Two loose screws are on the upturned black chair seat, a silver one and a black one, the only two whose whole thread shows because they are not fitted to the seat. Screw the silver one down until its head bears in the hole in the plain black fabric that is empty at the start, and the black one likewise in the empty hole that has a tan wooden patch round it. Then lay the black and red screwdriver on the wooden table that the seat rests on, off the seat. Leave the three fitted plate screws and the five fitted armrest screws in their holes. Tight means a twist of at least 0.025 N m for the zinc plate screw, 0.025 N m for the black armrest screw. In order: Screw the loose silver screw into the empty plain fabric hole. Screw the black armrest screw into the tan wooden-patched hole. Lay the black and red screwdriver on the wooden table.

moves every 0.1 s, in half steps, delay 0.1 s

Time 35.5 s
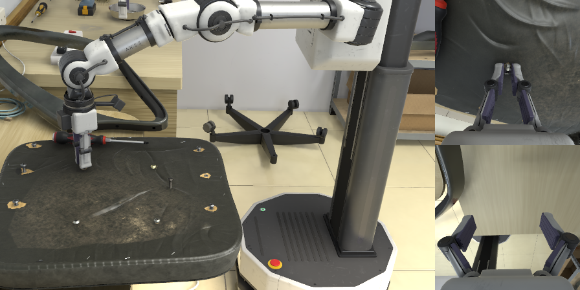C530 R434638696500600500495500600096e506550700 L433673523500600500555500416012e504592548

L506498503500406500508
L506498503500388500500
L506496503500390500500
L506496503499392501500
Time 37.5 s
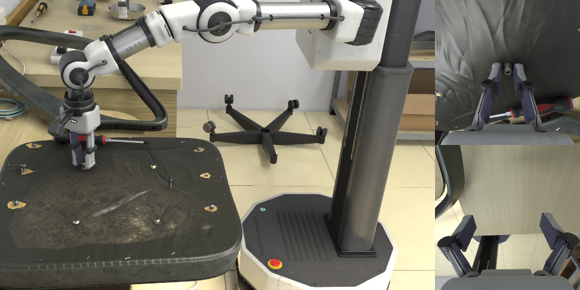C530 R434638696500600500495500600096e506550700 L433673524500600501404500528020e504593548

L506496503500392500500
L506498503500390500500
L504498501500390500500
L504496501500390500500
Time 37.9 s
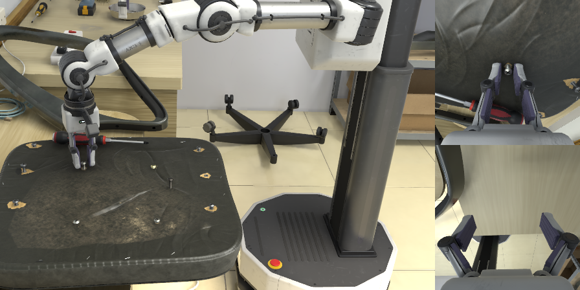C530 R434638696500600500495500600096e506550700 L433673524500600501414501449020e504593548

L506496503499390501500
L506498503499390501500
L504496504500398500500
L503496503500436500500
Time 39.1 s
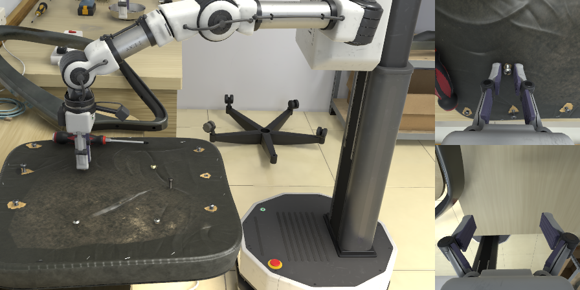C530 R434638696500600500495500600096e506550700 L433673523500600500493500400020e504592548

L506496503500618500500
L506496503500618500500
L506496503500620500496
L506496503500618500500
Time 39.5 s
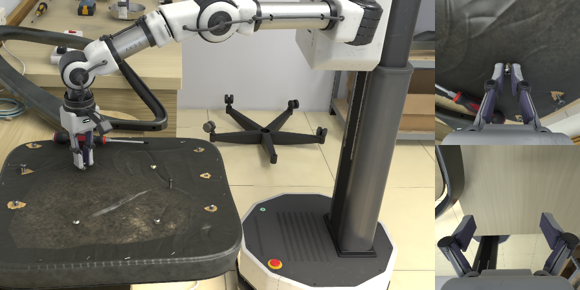C530 R433638696500600500495500600096e506550700 L433673523500600501419501441012e504593548

L506496503500618500500
L506496503500618500500
L506496503499618501500
L506496503499620501500
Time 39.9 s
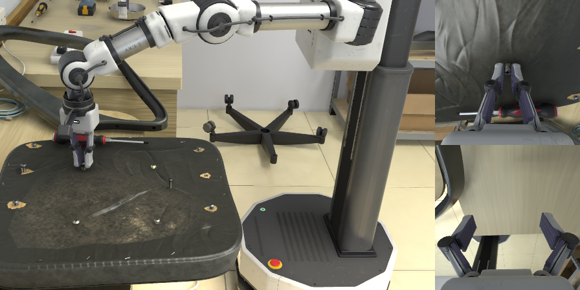C530 R433638696500600500495500600096e506550700 L433673523501600501403500526012e504593548

L506496503500618500500
L506496503501618499500
L506496503500618500500
L506496503499618501500
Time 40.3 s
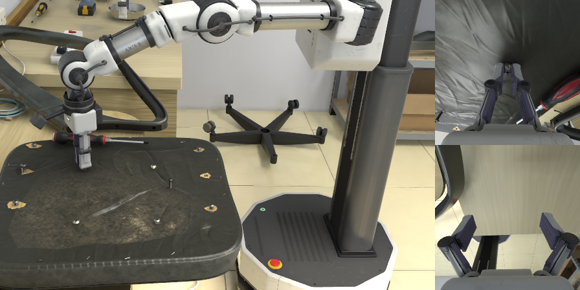C530 R433638696500600500495500600096e506550700 L433673523501600501459500591012e504593548

L506496503499618501500
L506496503499618499500
L506496503499620499500
L506496503500620500500
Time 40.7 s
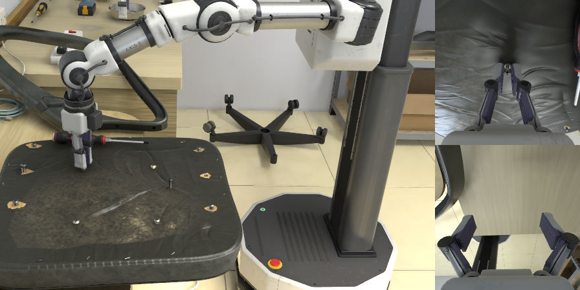C530 R433638696500600500495500600096e506550700 L433673524500600500544500590012e504593548

L507496501500618500500
L507496501500618500500
L506496503499618501500
L506496503499618501500
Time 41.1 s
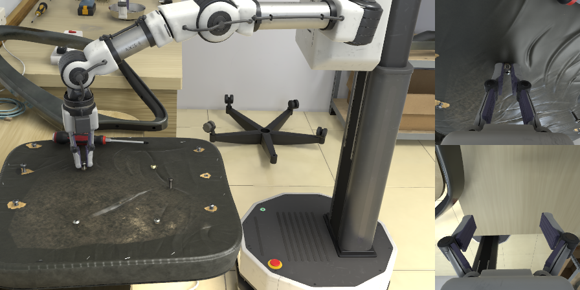C530 R433638696500600500495500600096e506550700 L433673524500600500598500521012e504593548

L506496503500618500500
L506496503500618500500
L506496503500608500500
L506496503500568500500
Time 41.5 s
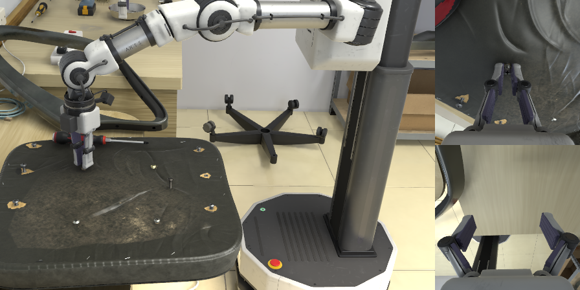C530 R433638696500600500495500600096e506550700 L433673524500600500578500438012e504592548

L506496503500526500500
hold
hold
L506496503500450500510
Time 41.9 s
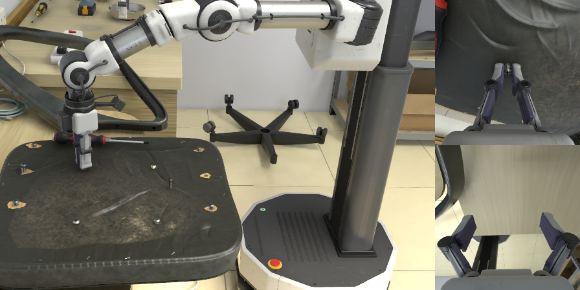C530 R434638696500600500495500600096e506550700 L433673524500600500556500417012e504592548

L506496503500402500508
L506496503500384500500
L506496503500382500500
L506496503500382500500
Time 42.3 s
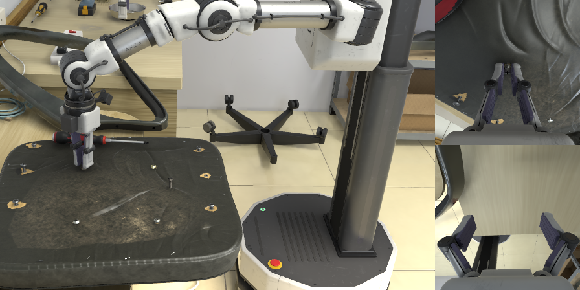C530 R433638696500600500495500600096e506550700 L433673524500600500592500461012e504592548

L504498501500382500500
L504498501500382500500
L506498503500382500500
L506496503500382500500
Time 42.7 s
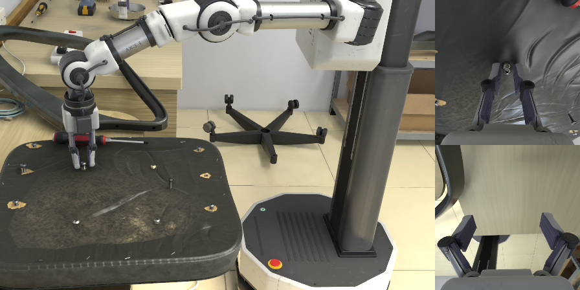C530 R434638696500600500495500600096e506550700 L433673523500600500588500547020e504593548

L504496504500382500500
L504498504500382500500
L504498501500382500500
L504496501500382500500
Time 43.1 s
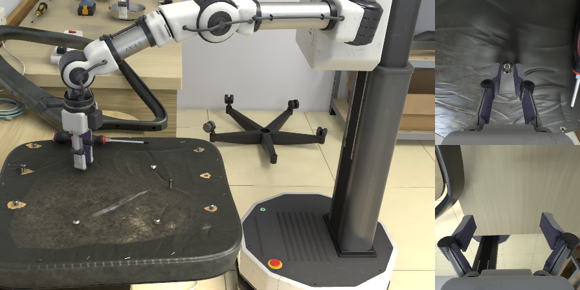C530 R434638696500600500495500600096e506550700 L433673524500600500520500598020e504593548

L506498503500382500500
L506498503500384500500
L506498503500382500500
L506496503500382500500
